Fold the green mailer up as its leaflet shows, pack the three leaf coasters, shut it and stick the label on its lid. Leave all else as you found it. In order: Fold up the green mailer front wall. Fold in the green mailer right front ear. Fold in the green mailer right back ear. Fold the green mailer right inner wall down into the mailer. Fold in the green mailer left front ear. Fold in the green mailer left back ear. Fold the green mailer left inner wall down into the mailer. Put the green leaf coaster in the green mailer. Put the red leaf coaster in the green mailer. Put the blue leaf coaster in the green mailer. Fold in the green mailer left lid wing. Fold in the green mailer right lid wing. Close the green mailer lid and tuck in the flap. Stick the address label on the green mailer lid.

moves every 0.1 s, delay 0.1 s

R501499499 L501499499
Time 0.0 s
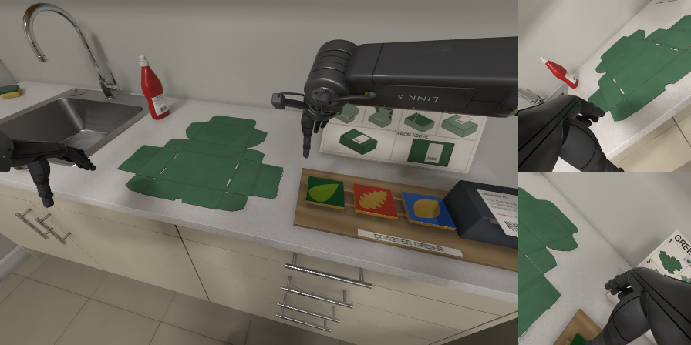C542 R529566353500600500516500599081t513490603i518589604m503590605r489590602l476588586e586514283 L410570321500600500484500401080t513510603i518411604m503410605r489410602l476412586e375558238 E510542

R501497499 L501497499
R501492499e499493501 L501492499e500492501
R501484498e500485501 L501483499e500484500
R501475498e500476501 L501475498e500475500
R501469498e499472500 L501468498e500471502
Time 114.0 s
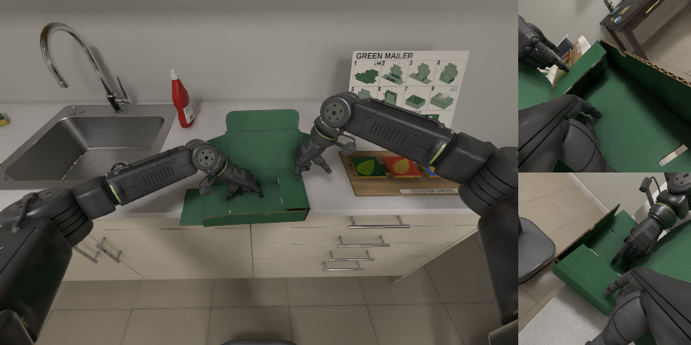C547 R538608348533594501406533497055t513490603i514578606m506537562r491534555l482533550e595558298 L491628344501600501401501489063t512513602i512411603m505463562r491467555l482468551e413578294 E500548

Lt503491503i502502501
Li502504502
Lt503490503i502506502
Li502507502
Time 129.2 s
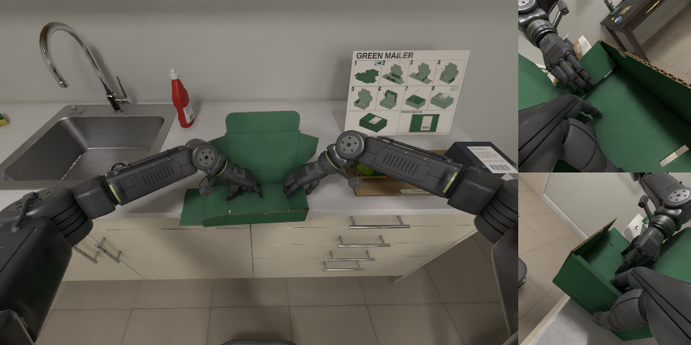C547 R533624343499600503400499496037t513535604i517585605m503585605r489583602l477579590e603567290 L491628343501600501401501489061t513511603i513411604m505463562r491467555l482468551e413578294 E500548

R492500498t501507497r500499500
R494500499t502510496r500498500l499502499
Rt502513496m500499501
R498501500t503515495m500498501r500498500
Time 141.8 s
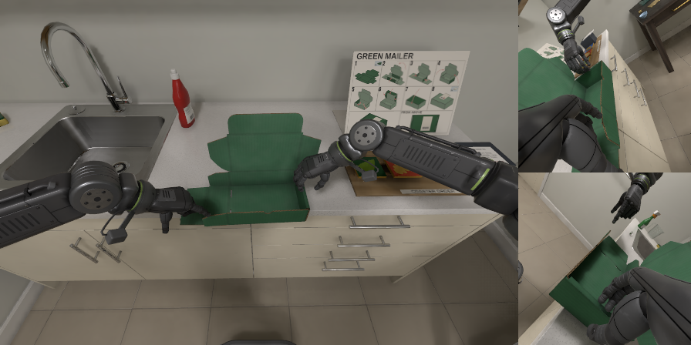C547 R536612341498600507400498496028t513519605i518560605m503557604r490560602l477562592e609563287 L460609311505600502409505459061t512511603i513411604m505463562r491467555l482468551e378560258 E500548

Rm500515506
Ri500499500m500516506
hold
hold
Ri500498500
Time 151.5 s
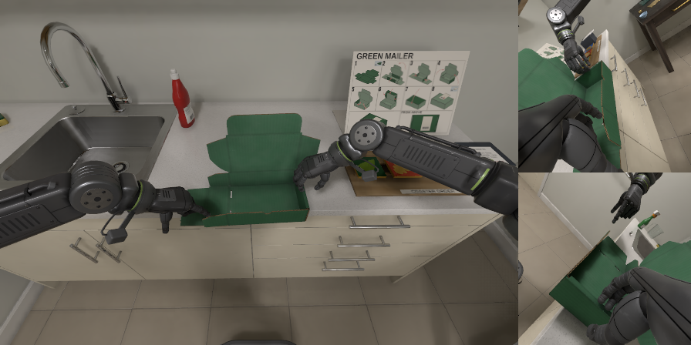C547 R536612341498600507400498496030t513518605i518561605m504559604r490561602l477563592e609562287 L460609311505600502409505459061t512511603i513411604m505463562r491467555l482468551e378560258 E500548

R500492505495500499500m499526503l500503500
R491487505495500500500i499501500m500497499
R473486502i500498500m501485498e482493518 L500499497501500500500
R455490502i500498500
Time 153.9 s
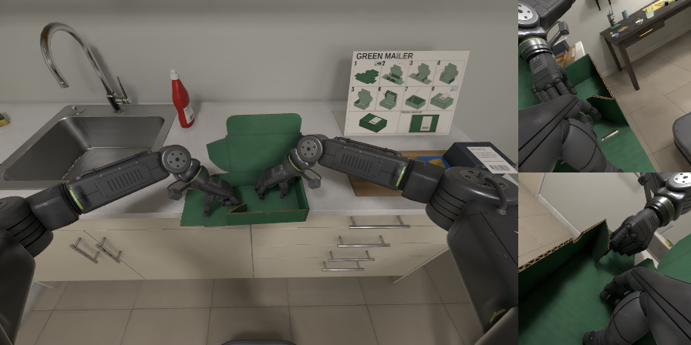C547 R511627344500600500400500496046t513510605i518568605m504568605r490568602l477570592e588570300 L478626329503597476401500488060t512511603i512412603m505463562r491467555l482468551e402575287 E500548

R502515499500500501500m500501501 Li501502501
L502500497499500500500i501503501
L501500500i501504501
Rt499506500 Li501504501
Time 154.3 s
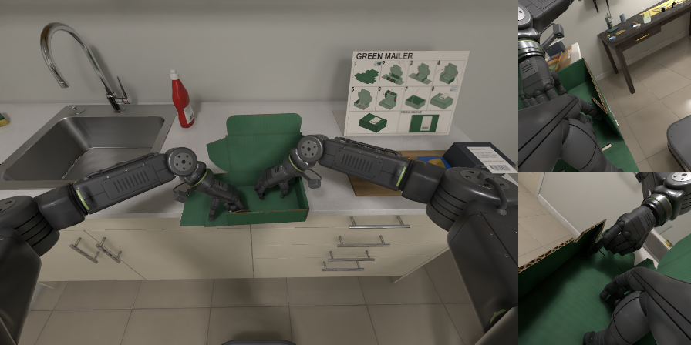C547 R511627344499600500400499496046t513510604i518568605m503568605r490568602l477570592e588570300 L481626325503596473401500489060t512511603i512414604m505463562r491467555l482468551e403576288 E500548

Li501503501
Li501503501
Ri499498500 Li501504501
Rt499507500
Li501503501
hold
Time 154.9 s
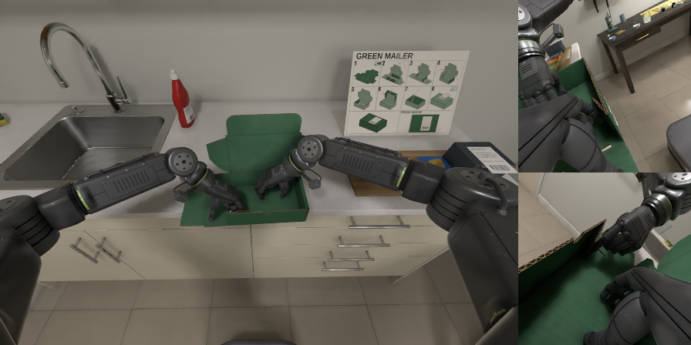C547 R511627344499600501400499496046t513510604i518568605m503568605r490568602l477570592e589570300 L481626325503596473401500489056t512511603i513421606m505463562r491467555l482468551e403576288 E500548

hold
hold
Rt499508500i499497500
hold
Li500499500
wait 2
Rt499509500
Li500499499
Li500498499
Ri499496500
Rt499510500
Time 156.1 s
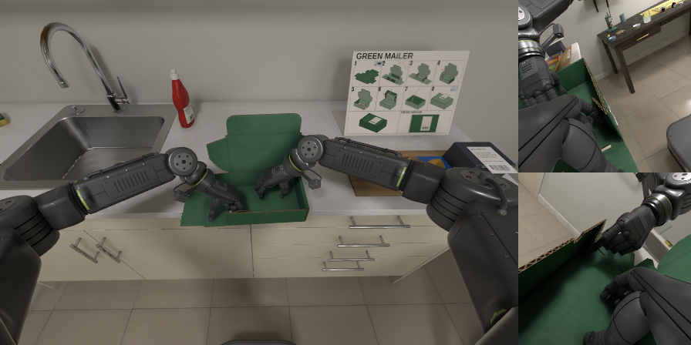C547 R511627344499600501400499496046t513510604i518568605m503568605r490568602l477570592e589570300 L481626325503596473401500489057t512511603i513419605m505463562r491467555l482468551e403576288 E500548

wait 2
Li500500501e502510497
Rt498510500 Le504519494
Li500501500e506525491
L495501505502499500500e503521490
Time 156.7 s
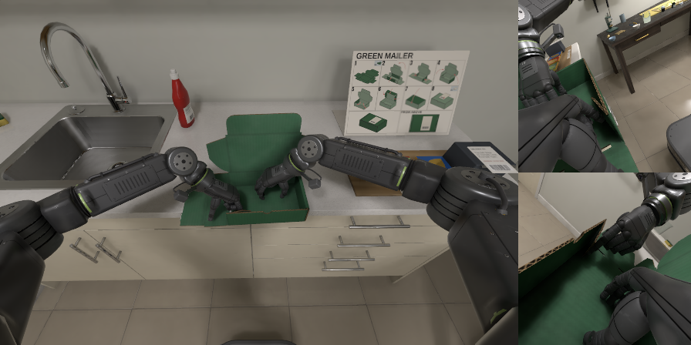C547 R511627344500600501400500496045t513510605i517568605m503568605r490568602l477570592e589570300 L481626325503596473401500489057t512511603i513419606m505463562r491467555l482468551e404580286 E500548

Rm500501501 L484501515507497500500i500499499e495511488
Rt498510499 L473500519511495499500i500497499
Rt498510499 L465499516514493499500
Ri500497500m500500501 L461496509513488499500i500495499
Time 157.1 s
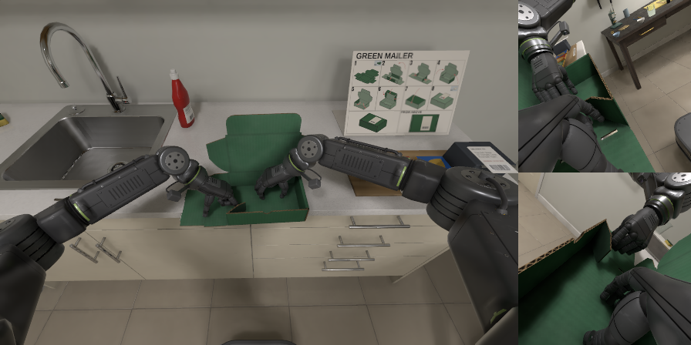C547 R511627344500600501400500496045t513511605i517567605m503568605r490568602l477570592e588570300 L475626330504598481401501485057t512511603i513418605m505463562r491467555l482468551e402583283 E500548

L456491508509480497500i500494499
Ri501497500 L455487513505475494500
Rt498511499 L456487522502475492500
L459490531501478492500
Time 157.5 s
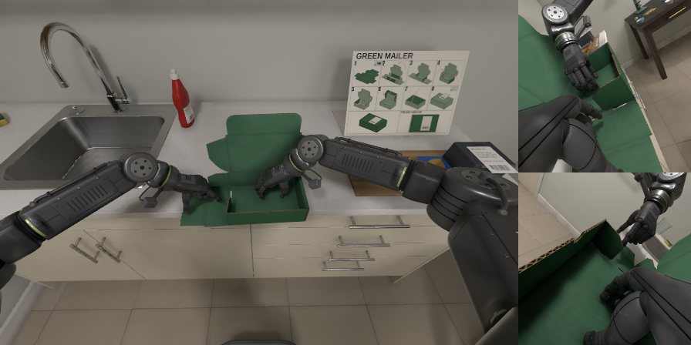C547 R512627344499600501400499496045t513510605i517567605m503568605r490568602l477570592e589570300 L461623334511599493407508463061t512511603i513411604m505463562r491467555l482468551e391579273 E500548

L462492537501480492500
L470495540500483493500
Rm500500501 L484499544500487492500
L504503540499492493500
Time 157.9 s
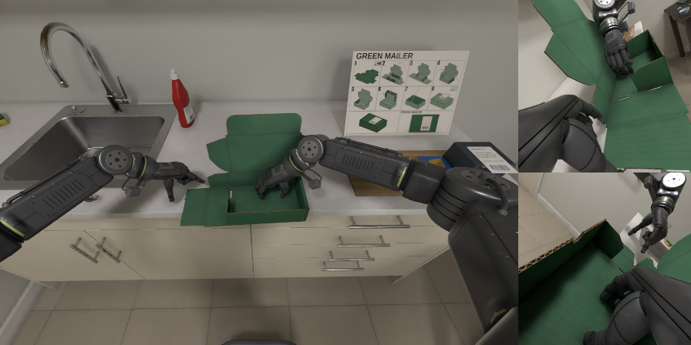C547 R512627344499600501400499496045t513510604i517567605m504568605r490568602l477570592e589570300 L448620347523597498420518442061t512511603i513411604m505463562r491467555l482468551e389578270 E500548

L524505528
Rt498512499 L533505507
L528505484
L520506468502502501500
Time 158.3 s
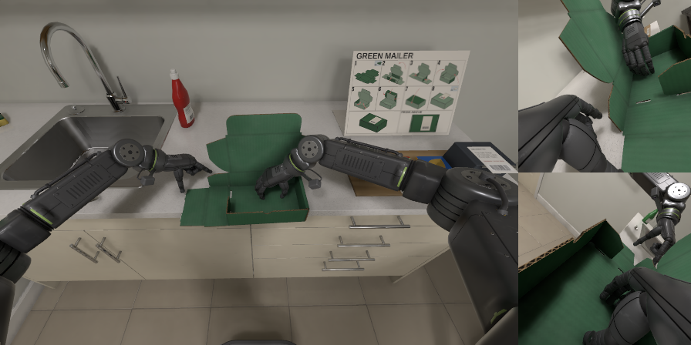C547 R511627344499600501400499496045t513510604i518567605m504568605r490568602l477570592e589570299 L455621353527596498423520440061t512511603i513411604m505463562r491467555l482468551e394581275 E500548

Rm499499501 L518508462504503502500
L524510465506503506500
Rt497513499 L532510472508504511500i501500500
Ri501498500 L538509483511504516500
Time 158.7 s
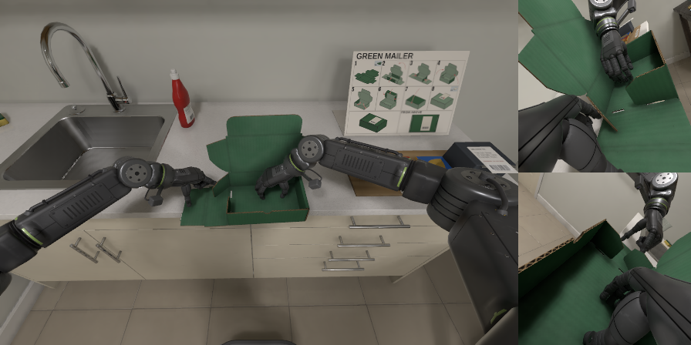C547 R512627344499600501400499496045t513510604i517567605m504568605r490568602l477570592e589570300 L462624341522597503421520442061t512511603i512411604m505463562r491467555l482468551e390581269 E500548

L541508495513505520500
L540506506515505523500
L535504515517505525500i501496499
Ri501499500 L528500520518505525500i501495498
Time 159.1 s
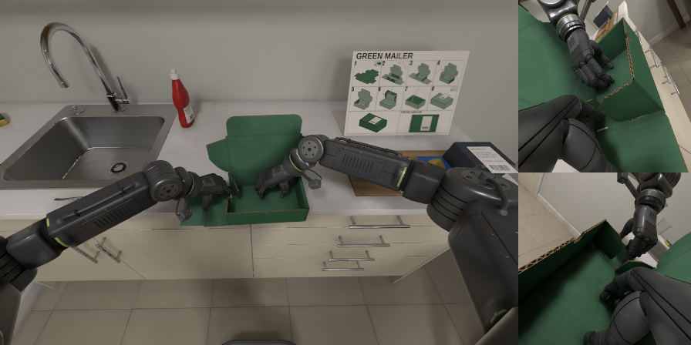C547 R511627344499600501400499496045t512510604i518567605m503568605r490568602l477570592e589570300 L476626340496598519414506450059t512511603i513414605m505463562r491467555l482468551e398586277 E500548

L520499521518505524500
L512498518515504519500i500496498
Rt498513499 L506499511509502512500
Li499497499
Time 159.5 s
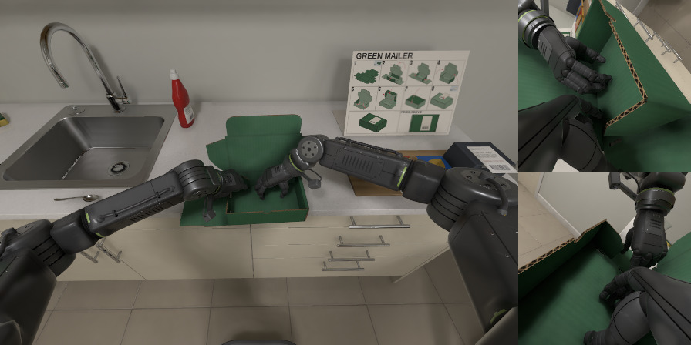C547 R511627344499600501400499496044t513511604i518567605m503569605r490568602l477570592e588570300 L480625346475590537411494454061t512511603i514410603m505463562r491467555l482468551e406587284 E500548

Ri500499500m500498501
Li499499500
Li499500500
Rt498513499 Li499501500
Ri499500500
